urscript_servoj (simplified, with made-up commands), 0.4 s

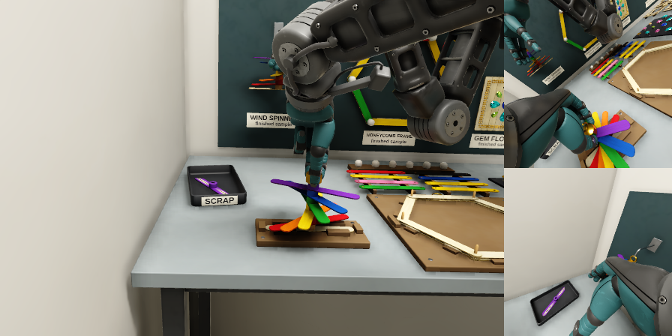R joints 11 -8 -19 136 -31 -110 53, 465 -157 268, 29 26 -92, 67 -74 0, 96, tips 15 -12 123, 21 106 124, 4 106 125, -13 107 122. L joints 80 43 -102 100 112 -49 -59, 453 76 111, 0 0 -100, 21 98 0, 19, tips 16 -29 124, 24 -62 125, 6 -63 125, -10 -43 56. Torso joints 390. Camera 571 639 300, -3 -95 -31, -100 2 3
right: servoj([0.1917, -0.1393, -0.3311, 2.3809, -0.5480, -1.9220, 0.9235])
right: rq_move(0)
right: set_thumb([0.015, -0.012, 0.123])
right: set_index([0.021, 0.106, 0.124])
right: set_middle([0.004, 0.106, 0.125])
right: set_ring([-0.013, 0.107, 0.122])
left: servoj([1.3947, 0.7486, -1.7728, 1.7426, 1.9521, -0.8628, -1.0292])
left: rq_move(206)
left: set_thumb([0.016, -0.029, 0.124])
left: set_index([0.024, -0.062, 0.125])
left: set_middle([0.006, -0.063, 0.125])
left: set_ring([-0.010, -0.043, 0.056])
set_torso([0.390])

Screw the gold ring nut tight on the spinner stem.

right: servoj([0.1898, -0.1390, -0.3305, 2.3812, -0.5470, -1.9204, 0.9238])
left: servoj([1.3802, 0.4770, -1.7296, 1.4089, 2.0900, -1.4289, -1.8233])
left: rq_move(248)
left: set_thumb([0.015, -0.044, 0.120])
left: set_index([0.022, -0.055, 0.123])
left: set_middle([0.006, -0.057, 0.123])
left: set_ring([-0.010, -0.042, 0.055])
